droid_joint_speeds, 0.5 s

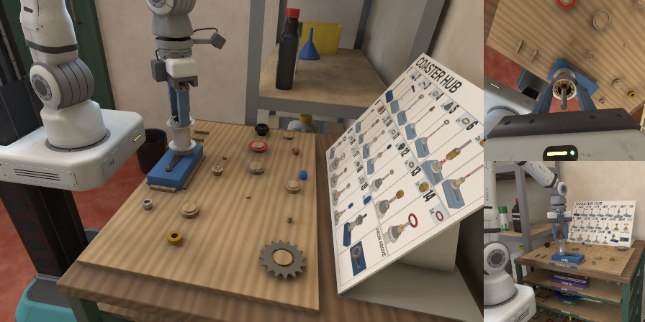R joints 17 0 126 0 54 125, 405 -107 992, 0 0 -100, 61 -79 0, 47. Torso joints 431. Camera 618 -668 1241, -11 84 -52, 99 16 4

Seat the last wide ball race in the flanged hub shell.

[0.00, -0.02, -0.03, 0.00, 0.05, -0.02, 0.58, 0.000]
